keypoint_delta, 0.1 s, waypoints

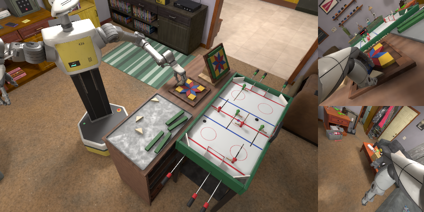R -734 691 651, 0 100 0, 5 0 -100, 104, tips 9 -10 133, 25 112 135, 7 113 135, -11 113 131. L 178 1084 1153, 17 97 -15, -75 23 62, 35, tips 14 -25 134, 26 -76 135, 7 -76 135, -11 -44 71. Base. Camera 1129, 0 77 64, 100 0 0

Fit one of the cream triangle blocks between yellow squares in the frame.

R500500499501500501501501501 L503501497507498495499499500t501500500i500500500r500500500 B500500500
